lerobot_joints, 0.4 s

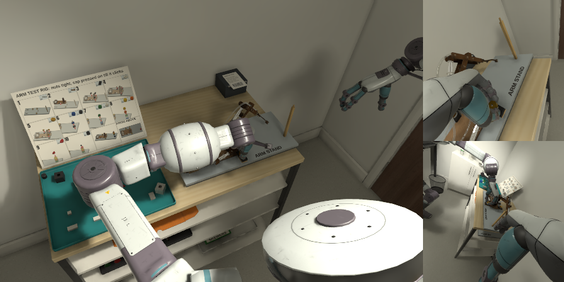R joints -23 127 52 65 149 -82 -83, 805 -449 222, 0 1 -100, 9 100 1, 119, tips 21 -14 152, 30 130 154, 6 130 155. L joints 121 38 -86 114 54 -74 63, 744 4 60, 0 0 -100, -96 29 0, 17, tips 23 -42 151, 33 -77 153, 8 -81 154. Torso joints 293. Base. Camera -36 240 1015, 66 -9 -75, -10 -99 4
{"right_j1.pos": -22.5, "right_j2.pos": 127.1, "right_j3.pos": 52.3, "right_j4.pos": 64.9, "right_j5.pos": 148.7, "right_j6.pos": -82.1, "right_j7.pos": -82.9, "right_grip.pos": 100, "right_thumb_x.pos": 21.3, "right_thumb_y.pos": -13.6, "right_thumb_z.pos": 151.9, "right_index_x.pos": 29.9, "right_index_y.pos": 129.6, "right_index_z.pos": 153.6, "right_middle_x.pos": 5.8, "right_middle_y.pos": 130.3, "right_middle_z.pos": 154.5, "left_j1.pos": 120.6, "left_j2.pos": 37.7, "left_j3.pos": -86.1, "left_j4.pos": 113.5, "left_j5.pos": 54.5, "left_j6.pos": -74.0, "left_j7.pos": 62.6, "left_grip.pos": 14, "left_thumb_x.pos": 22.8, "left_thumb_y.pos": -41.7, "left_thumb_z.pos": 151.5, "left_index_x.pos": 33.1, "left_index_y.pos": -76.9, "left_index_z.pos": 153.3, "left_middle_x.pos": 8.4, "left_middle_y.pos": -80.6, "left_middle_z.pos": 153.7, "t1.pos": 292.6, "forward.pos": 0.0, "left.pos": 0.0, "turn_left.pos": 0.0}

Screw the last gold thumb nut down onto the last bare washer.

{"right_j1.pos": -22.6, "right_j2.pos": 127.1, "right_j3.pos": 52.3, "right_j4.pos": 64.8, "right_j5.pos": 148.7, "right_j6.pos": -82.2, "right_j7.pos": -82.9, "right_grip.pos": 100, "right_thumb_x.pos": 21.2, "right_thumb_y.pos": -13.5, "right_thumb_z.pos": 151.9, "right_index_x.pos": 30.0, "right_index_y.pos": 129.5, "right_index_z.pos": 153.6, "right_middle_x.pos": 5.7, "right_middle_y.pos": 130.2, "right_middle_z.pos": 154.5, "left_j1.pos": 119.9, "left_j2.pos": 40.9, "left_j3.pos": -84.7, "left_j4.pos": 107.0, "left_j5.pos": 77.8, "left_j6.pos": -56.4, "left_j7.pos": 15.1, "left_grip.pos": 1, "left_thumb_x.pos": 23.8, "left_thumb_y.pos": -64.7, "left_thumb_z.pos": 143.7, "left_index_x.pos": 32.4, "left_index_y.pos": -67.9, "left_index_z.pos": 150.9, "left_middle_x.pos": 8.4, "left_middle_y.pos": -68.2, "left_middle_z.pos": 149.5, "t1.pos": 292.4, "forward.pos": 0.0, "left.pos": 0.0, "turn_left.pos": 0.0}
